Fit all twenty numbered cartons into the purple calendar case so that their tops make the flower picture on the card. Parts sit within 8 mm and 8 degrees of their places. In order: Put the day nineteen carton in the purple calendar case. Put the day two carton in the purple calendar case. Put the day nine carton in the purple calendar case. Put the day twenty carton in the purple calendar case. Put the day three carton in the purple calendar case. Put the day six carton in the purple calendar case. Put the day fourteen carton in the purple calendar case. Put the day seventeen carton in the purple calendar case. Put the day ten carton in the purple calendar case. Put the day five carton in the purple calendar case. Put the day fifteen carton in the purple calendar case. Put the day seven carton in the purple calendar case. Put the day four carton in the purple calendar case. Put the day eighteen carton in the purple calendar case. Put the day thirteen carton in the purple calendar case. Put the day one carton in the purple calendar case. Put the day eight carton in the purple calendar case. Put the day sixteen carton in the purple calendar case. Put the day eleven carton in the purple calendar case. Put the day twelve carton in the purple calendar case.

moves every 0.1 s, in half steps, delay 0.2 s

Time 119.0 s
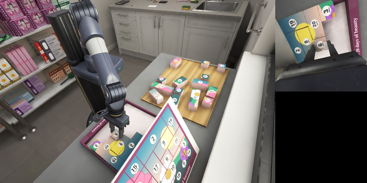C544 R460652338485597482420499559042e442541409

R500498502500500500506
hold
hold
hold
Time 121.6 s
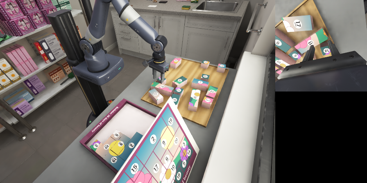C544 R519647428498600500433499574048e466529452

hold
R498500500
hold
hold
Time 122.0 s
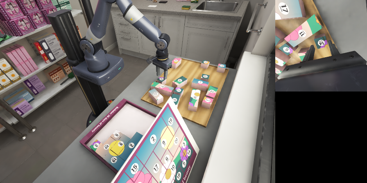C544 R522648433499600501433499574048e467529453

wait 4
R496498499
hold
hold
R498498498
hold
R498500500
R498512502
R498524502498502500500
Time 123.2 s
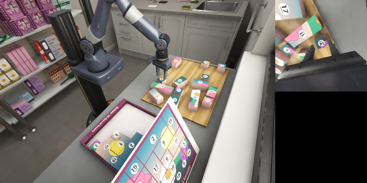C544 R522649433499600501433499574048e467529453

R498532500
R498534500
R498522500
hold
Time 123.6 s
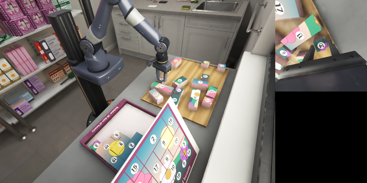C544 R522656433499600500434499575048e471532452

hold
R498498500500500498487
hold
hold
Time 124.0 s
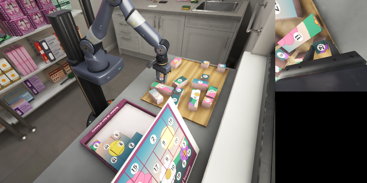C544 R522656433499600500434499575044e471533452

hold
R498498500
R498498500500500500490
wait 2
R498476500
R498454500
R494442497
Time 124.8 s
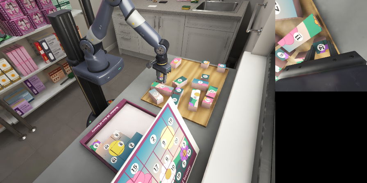C544 R522655433499600500434499575042e470532452

R490440490500502500500
R471454469500508500500
R448470447500516500500
R427482427502524500500
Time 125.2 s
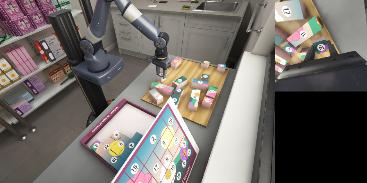C544 R519643430500600500436500577042e462526453

R417488415500530502500
R412492410500534502500
R412496410500536500500
R412498410500538500500
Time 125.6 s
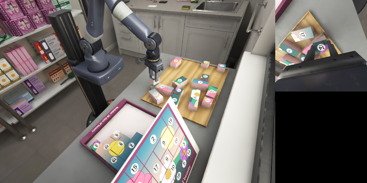C544 R505640415499600501451499587042e452522446

R412498408498538502500
R412498408498540502500
R414500410500540502500
R412500408500542500500
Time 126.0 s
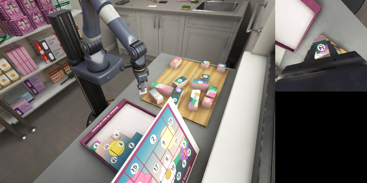C544 R486639396500600501477499597042e444521438

R416502411498540500500
R416502411498540502500
R416502411500540502500
R414502410500538502500
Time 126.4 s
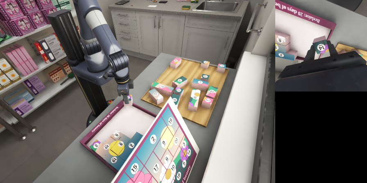C544 R468640376500600501508499600042e436524429

R414502410500538502500
R414504410498536500500
R414506410498534500500
R417506413500532502500
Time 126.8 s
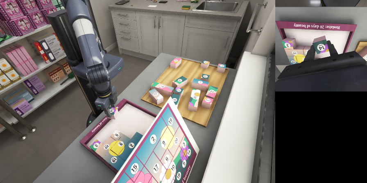C544 R449640357500600502536498593042e429529418

R423508418500528502500
R440510437498520500500
R460508459498512500500
R481502481498506502500
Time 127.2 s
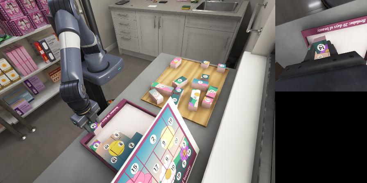C544 R432642339500600502556498583042e422537407

R493500495
hold
hold
hold
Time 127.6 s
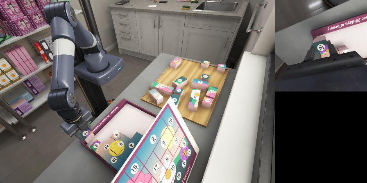C544 R428643335500600501560499580042e421539405

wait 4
R502498502
hold
R502500502
hold
hold
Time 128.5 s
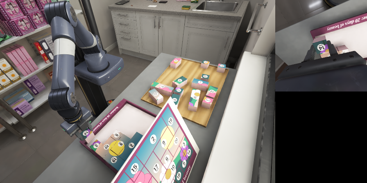C544 R428643335500600501559499580042e421539405

R500504500
R502512498
R502518498502500498500
R500520500
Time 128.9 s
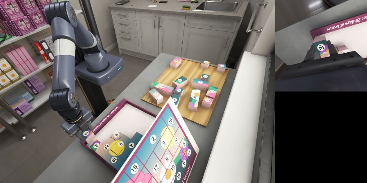C544 R429645334500600501559499580042e421540405

R502520498
R504518499
R504520499
R500524500
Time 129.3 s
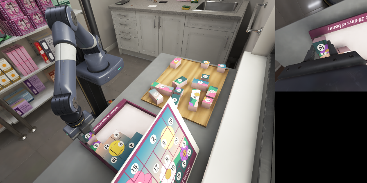C544 R429649334501600502559498580042e421542402

R498528498
R496528497
R496518497
hold
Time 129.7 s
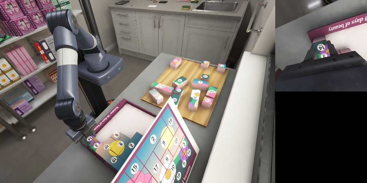C544 R429656333501600502559498580042e421546400

hold
hold
R500500502500500500510
R500500502500500500506
hold
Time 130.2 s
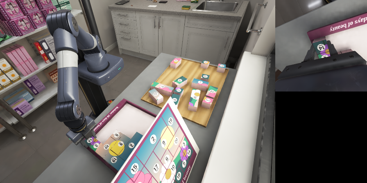C544 R429656333501600502559498580044e421546399

R500498502
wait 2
R500478502
R503460505
R521454520498494500500
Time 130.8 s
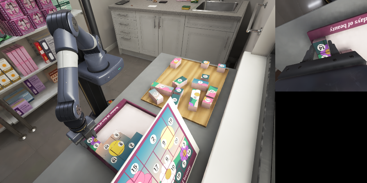C544 R429655333501600502559498580048e421546400

R544462538500486500540
R569472558500476500540
R587482574500468500540
R592490580500462500535
